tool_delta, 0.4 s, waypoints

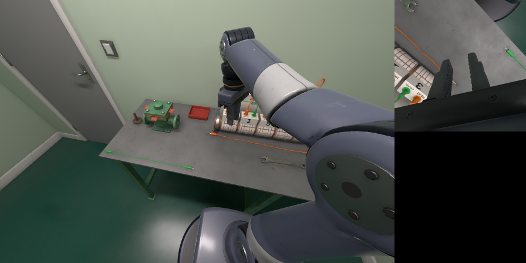R 129 321 348, 14 98 -12, -68 1 -74, 25. Base. Head 12 48. Camera 1453, 0 74 67, 100 0 0

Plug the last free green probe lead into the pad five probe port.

R412596571508529473500 B500500500
